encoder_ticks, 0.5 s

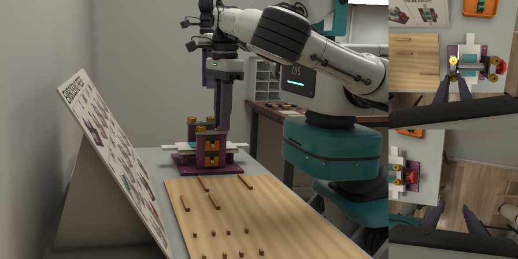R joints 152 70 -118 119 -57 108 -132, 313 -325 993, 0 0 -100, 1 -100 0, 60. L joints 108 19 -83 107 -70 97 -81, 353 28 924, 0 0 -100, 16 -99 0, 24. Torso joints 220. Base. Camera 602 976 1122, -18 -96 -21, -98 18 2
3781,2843,705,3397,1398,3277,549,60,3279,2268,1102,3266,1254,3151,1132,24,220,0,0,2048

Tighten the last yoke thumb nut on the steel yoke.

3782,2842,706,3396,1400,3279,550,60,3211,2257,1177,3268,1211,3215,409,34,219,0,0,2048
